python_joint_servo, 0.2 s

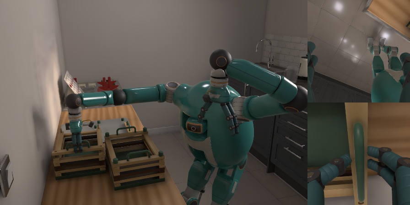R joints 103 50 -55 47 81 -100 -43, 669 -277 948, 3 5 -100, 46 88 5, 20, tips 0 -18 144, 12 18 146, -12 18 146. L joints 139 92 -77 103 -58 115 -41, 399 313 1169, 0 0 -100, 0 -100 0, 126, tips 0 75 145, 12 -74 147, -12 -74 147. Torso joints 413. Base. Camera 1163 847 1552, -63 -72 -31, -75 66 -2
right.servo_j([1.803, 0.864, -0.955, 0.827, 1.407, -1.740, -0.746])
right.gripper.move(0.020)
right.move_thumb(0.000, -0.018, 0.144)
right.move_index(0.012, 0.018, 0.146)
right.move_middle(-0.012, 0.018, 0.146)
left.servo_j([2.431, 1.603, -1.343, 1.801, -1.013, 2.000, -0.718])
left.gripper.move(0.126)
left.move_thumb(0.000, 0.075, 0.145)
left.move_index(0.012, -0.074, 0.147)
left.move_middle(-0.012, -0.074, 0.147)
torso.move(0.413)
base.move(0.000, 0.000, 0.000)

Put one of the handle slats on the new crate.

right.servo_j([1.790, 0.868, -0.965, 0.840, 1.415, -1.721, -0.740])
right.gripper.move(0.005)
right.move_thumb(0.000, 0.009, 0.131)
right.move_index(0.012, -0.004, 0.137)
right.move_middle(-0.012, -0.004, 0.137)
left.servo_j([2.434, 1.603, -1.341, 1.800, -1.012, 2.003, -0.717])
